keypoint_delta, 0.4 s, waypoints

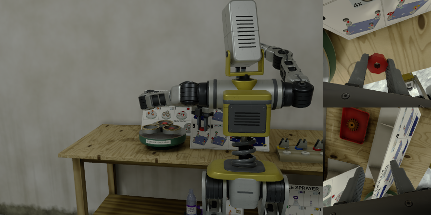R 437 231 1759, 0 100 1, 28 1 -96, 45. L 203 465 1597, 1 100 0, 72 0 -69, 30. Base. Camera 594, -1 21 98, 100 3 0

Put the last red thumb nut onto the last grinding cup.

R500500500 L367468541481500529513500473
